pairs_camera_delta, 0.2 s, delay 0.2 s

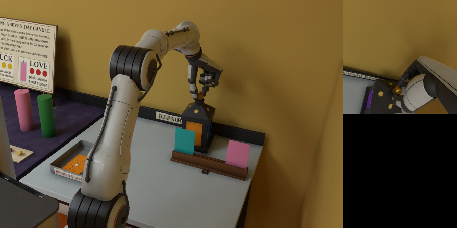R 114 -83 1430, -4 90 44, 70 -28 65, 12, tips 21 45 176, 22 92 177, 10 64 89, -14 61 79, -32 60 72. Base. Camera 1667, 4 -89 -45

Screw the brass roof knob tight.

position x=+1 y=-2 z=-1 rotation rx=+2.0 ry=-22.0 rz=-10.6 grip=-1 thumb thumb_x=+0 thumb_y=+1 thumb_z=+0 index index_x=+0 index_y=-2 index_z=+0 middle middle_x=+0 middle_y=+0 middle_z=+0 ring ring_x=+0 ring_y=+0 ring_z=+0 little little_x=-1 little_y=+0 little_z=+0 | base forward=+0 left=+0 turn_left=+0.0
